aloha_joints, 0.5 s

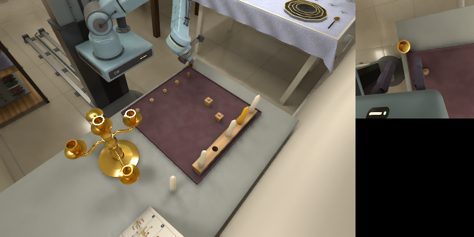R joints -66 65 -72 124 -51 -108 -114, 451 226 68, -3 52 -85, 100 5 -1, 43. Torso joints 480. Camera 941 -390 684, -39 42 -82, 72 70 2
[-1.156, 1.130, -1.265, 2.162, -0.889, -1.880, -1.982, 0.60, 0.480]

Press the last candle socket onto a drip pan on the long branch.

[-1.175, 1.136, -1.248, 2.141, -0.889, -1.875, -1.991, 0.60, 0.480]
